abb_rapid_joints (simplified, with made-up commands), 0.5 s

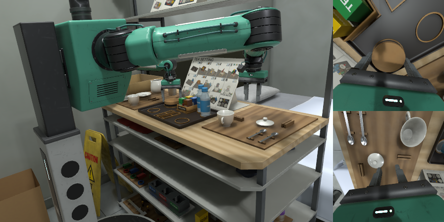R joints 98 55 -109 94 94 -77 26, 618 -360 126, 0 1 -100, -20 98 1, 40. L joints 72 37 -86 98 -105 86 -78, 586 162 43, -1 0 -100, -66 75 1, 93. Torso joints 688. Base. Camera -306 -942 427, 58 76 -30, 78 -63 -8
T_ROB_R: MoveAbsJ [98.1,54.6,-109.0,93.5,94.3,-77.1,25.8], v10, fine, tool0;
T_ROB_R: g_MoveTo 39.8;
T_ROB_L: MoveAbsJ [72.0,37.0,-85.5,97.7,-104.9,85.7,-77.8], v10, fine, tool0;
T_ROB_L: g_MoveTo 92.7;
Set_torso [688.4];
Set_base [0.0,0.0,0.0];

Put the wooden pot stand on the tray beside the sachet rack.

T_ROB_R: MoveAbsJ [93.0,56.4,-109.3,86.0,92.9,-73.0,17.0], v200, fine, tool0;
T_ROB_L: MoveAbsJ [71.5,36.9,-85.8,97.7,-105.7,85.1,-77.0], v20, fine, tool0;
T_ROB_L: g_MoveTo 82.8;
Set_base [0.1,0.0,0.0];
